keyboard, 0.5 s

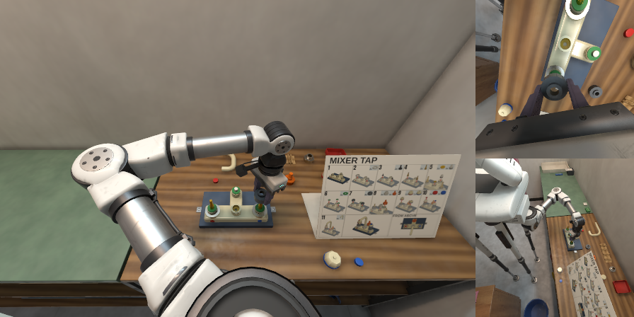R 78 489 330, -7 100 -4, -51 0 86, 46. Base. Head 11 45. Camera 1446, 0 70 71, 100 0 0

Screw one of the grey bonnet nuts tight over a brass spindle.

> d2 f15 e1 x10
